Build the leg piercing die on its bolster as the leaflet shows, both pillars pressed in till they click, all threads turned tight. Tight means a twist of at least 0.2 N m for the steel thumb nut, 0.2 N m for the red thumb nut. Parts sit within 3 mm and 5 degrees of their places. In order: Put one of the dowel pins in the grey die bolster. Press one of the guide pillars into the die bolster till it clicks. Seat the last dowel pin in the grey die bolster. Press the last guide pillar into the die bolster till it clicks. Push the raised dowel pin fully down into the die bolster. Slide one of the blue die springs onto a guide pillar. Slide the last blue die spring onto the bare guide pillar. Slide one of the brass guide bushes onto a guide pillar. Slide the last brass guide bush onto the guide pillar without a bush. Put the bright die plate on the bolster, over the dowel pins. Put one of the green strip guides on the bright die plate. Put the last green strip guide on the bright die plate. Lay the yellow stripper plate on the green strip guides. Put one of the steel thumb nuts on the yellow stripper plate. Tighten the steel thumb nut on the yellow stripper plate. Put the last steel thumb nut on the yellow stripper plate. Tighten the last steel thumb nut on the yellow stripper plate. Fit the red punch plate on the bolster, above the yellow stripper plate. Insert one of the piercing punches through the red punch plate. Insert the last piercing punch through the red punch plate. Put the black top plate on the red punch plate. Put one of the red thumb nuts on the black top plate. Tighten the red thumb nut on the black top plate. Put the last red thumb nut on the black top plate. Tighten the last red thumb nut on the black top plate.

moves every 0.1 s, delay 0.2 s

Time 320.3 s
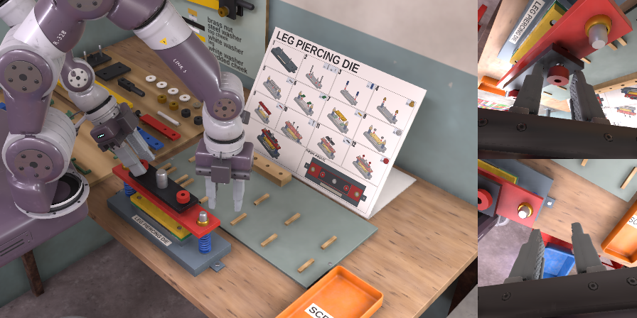C538 R492696465500600500598500483036e445588463 L449706506550585485528500596036e375605524

L498499501501500506500
L498500500503500511500
L499502499504500513500
Re500501500 L499503499504500515500e530489493
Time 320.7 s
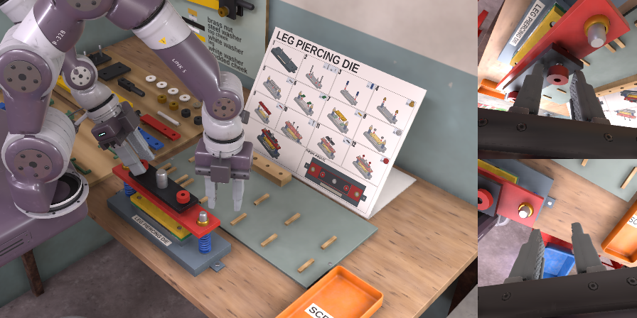C538 R492696465500600500598500483036e445588463 L449706506545588486528501596036e378602523

L498501501505500516500
L497499503506500516500
L497499502505500517500
L498498500505500517500
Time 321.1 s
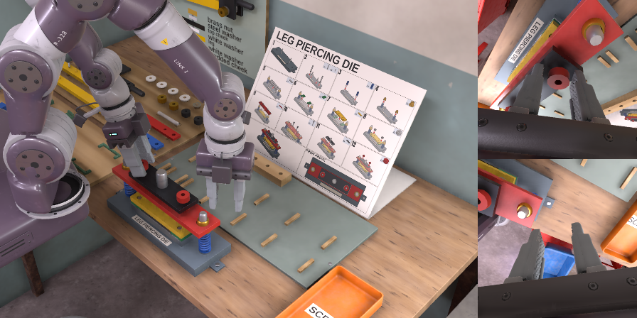C538 R492696465500600500598500483036e445588463 L448707506522597493528500596036e392597519

L498498500504500513500
L498499500502500507500
hold
hold
